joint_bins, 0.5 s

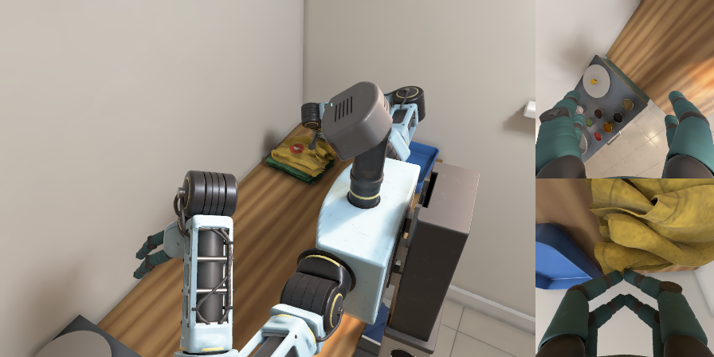R joints 52 100 -65 114 54 -96 30, 323 -602 115, -13 -65 -75, 98 -20 0, 0, tips 18 -9 128, 19 6 128, -19 5 127, -19 -5 127. L joints 171 81 -108 127 120 -115 85, 298 311 401, 42 3 -91, -75 -56 -37, 112, tips 19 66 131, 19 -66 131, -19 -66 131, -19 67 131. Torso joints 622. Base. Camera -82 653 987, 37 -68 -63, -89 -45 -4

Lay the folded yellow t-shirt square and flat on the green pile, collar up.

124 113 129 133 121 107 149 0 128 128 128 128 128 128 128 128 128 128 128 128 128 128 128 128 128 128 128 255 128 128 128 128 128 128 128 128 128 128 128 128 128 128 128 128
